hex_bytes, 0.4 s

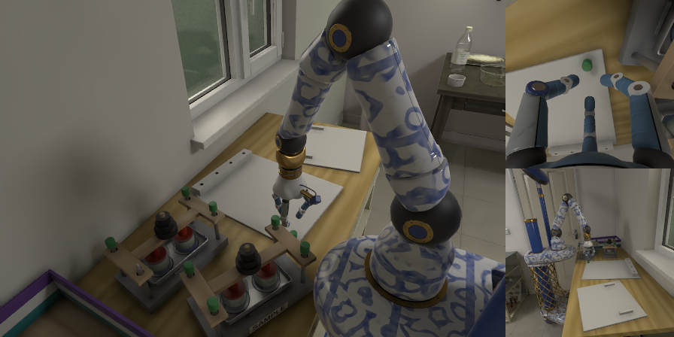R 71 653 685, 0 100 0, -99 0 -16, 37, tips 0 -26 146, 23 13 147, -23 13 147. Base. Camera 744, -3 58 82, 100 5 0

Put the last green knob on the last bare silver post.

867784980808807803BC5800800800800800800800800800800800800
